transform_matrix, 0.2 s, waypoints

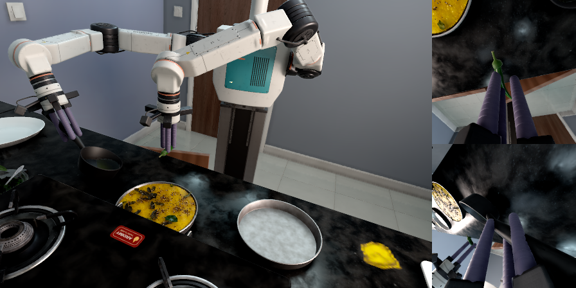R 611 -500 98, 14 45 -88, 24 -88 -41, 31. L 544 -218 75, -1 0 -100, -26 -96 0, 21. Camera 1270 8 518, -87 -9 -49, -15 98 10
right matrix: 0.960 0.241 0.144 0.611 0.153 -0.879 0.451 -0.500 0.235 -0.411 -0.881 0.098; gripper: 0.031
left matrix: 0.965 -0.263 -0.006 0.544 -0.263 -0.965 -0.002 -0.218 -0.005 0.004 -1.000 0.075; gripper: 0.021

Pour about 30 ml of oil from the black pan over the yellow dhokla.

right matrix: 0.960 0.243 0.142 0.610 0.156 -0.880 0.448 -0.500 0.233 -0.408 -0.883 0.092; gripper: 0.022
left matrix: 0.965 -0.263 0.002 0.544 -0.263 -0.965 -0.003 -0.218 0.003 0.002 -1.000 0.075; gripper: 0.017
